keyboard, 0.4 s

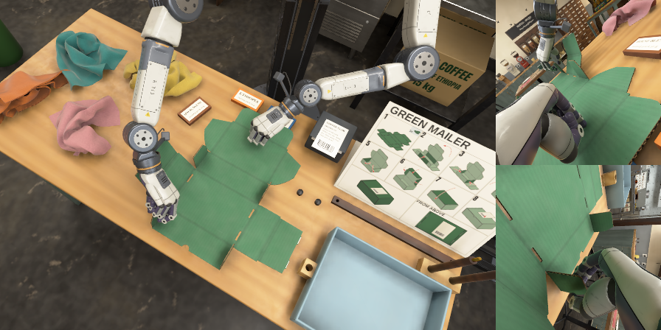R -187 832 246, -38 79 -47, 86 12 -49, 19, tips 15 32 123, 23 66 125, 6 66 125, -10 40 64, -21 39 58. L 78 870 508, -31 94 -17, 77 35 54, 0, tips 21 -44 80, 18 -46 124, 6 -43 74, -10 -41 66, -22 -39 60. Base. Camera 884, 6 90 43, 100 -7 0

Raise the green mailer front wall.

R> f1 x5 thumb 0 2 1 index 0 -5 1 middle 0 -5 1 little 0 0 1 L> f1
